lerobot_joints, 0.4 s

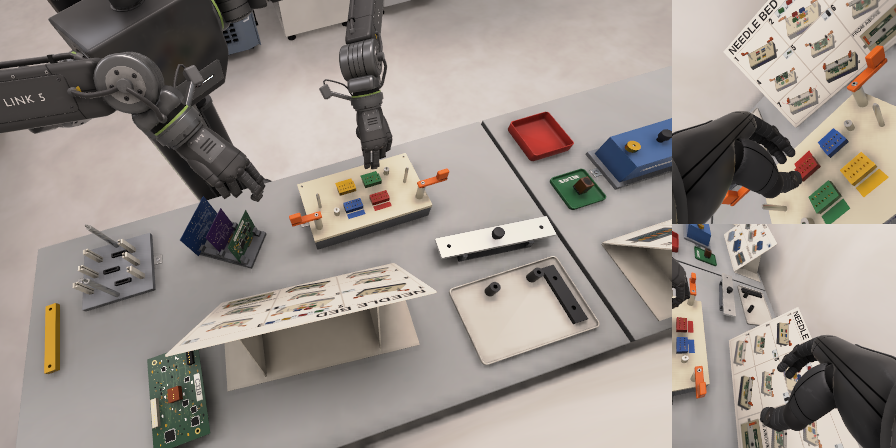R joints 141 40 -120 113 95 -60 60, 499 -114 335, 0 1 -100, 98 19 0, 44, tips 13 12 105, 20 68 106, 5 69 105, -8 34 55, -18 33 50. L joints 107 52 -111 109 80 -46 29, 541 156 172, 0 0 -100, -83 55 0, 16, tips 13 -25 104, 20 -54 106, 6 -54 105, -8 -34 56, -18 -32 50. Torso joints 737. Base. Camera 848 -222 794, -35 30 -89, 73 68 -7
{"right_j1.pos": 141.0, "right_j2.pos": 40.0, "right_j3.pos": -120.1, "right_j4.pos": 113.5, "right_j5.pos": 94.9, "right_j6.pos": -60.3, "right_j7.pos": 60.3, "right_grip.pos": 55, "right_thumb_x.pos": 12.8, "right_thumb_y.pos": 11.6, "right_thumb_z.pos": 104.5, "right_index_x.pos": 19.7, "right_index_y.pos": 68.3, "right_index_z.pos": 105.5, "right_middle_x.pos": 5.1, "right_middle_y.pos": 68.8, "right_middle_z.pos": 105.3, "right_ring_x.pos": -8.5, "right_ring_y.pos": 33.6, "right_ring_z.pos": 55.4, "right_little_x.pos": -18.0, "right_little_y.pos": 32.9, "right_little_z.pos": 50.1, "left_j1.pos": 107.1, "left_j2.pos": 52.3, "left_j3.pos": -111.3, "left_j4.pos": 109.3, "left_j5.pos": 79.6, "left_j6.pos": -45.6, "left_j7.pos": 29.4, "left_grip.pos": 20, "left_thumb_x.pos": 13.0, "left_thumb_y.pos": -24.9, "left_thumb_z.pos": 104.5, "left_index_x.pos": 19.8, "left_index_y.pos": -53.9, "left_index_z.pos": 105.8, "left_middle_x.pos": 5.6, "left_middle_y.pos": -54.0, "left_middle_z.pos": 105.0, "left_ring_x.pos": -8.5, "left_ring_y.pos": -33.7, "left_ring_z.pos": 55.6, "left_little_x.pos": -17.8, "left_little_y.pos": -32.4, "left_little_z.pos": 49.5, "t1.pos": 737.4, "forward.pos": 0.0, "left.pos": 0.0, "turn_left.pos": 0.0}

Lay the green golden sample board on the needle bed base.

{"right_j1.pos": 138.5, "right_j2.pos": 58.3, "right_j3.pos": -121.3, "right_j4.pos": 107.8, "right_j5.pos": 101.5, "right_j6.pos": -59.5, "right_j7.pos": 24.2, "right_grip.pos": 55, "right_thumb_x.pos": 12.8, "right_thumb_y.pos": 11.3, "right_thumb_z.pos": 104.4, "right_index_x.pos": 19.7, "right_index_y.pos": 67.6, "right_index_z.pos": 105.6, "right_middle_x.pos": 5.2, "right_middle_y.pos": 67.4, "right_middle_z.pos": 105.4, "right_ring_x.pos": -8.5, "right_ring_y.pos": 34.1, "right_ring_z.pos": 55.8, "right_little_x.pos": -18.0, "right_little_y.pos": 32.9, "right_little_z.pos": 50.2, "left_j1.pos": 109.5, "left_j2.pos": 49.5, "left_j3.pos": -110.2, "left_j4.pos": 110.4, "left_j5.pos": 78.1, "left_j6.pos": -49.2, "left_j7.pos": 37.3, "left_grip.pos": 20, "left_thumb_x.pos": 13.1, "left_thumb_y.pos": -24.8, "left_thumb_z.pos": 104.5, "left_index_x.pos": 19.7, "left_index_y.pos": -53.9, "left_index_z.pos": 105.8, "left_middle_x.pos": 5.7, "left_middle_y.pos": -54.1, "left_middle_z.pos": 105.1, "left_ring_x.pos": -8.6, "left_ring_y.pos": -33.6, "left_ring_z.pos": 55.2, "left_little_x.pos": -17.4, "left_little_y.pos": -32.5, "left_little_z.pos": 49.6, "t1.pos": 737.0, "forward.pos": 0.0, "left.pos": -0.1, "turn_left.pos": 0.0}
